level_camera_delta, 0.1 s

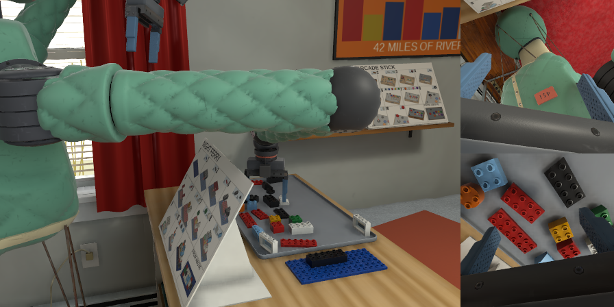R 101 465 1182, 0 100 0, 99 0 -16, 100. L -205 25 995, -9 97 -24, -21 -26 -94, 110. Base. Camera 1336, 0 27 96, 100 2 0

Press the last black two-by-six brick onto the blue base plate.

R475505553500510500500 L500501500 B500500500
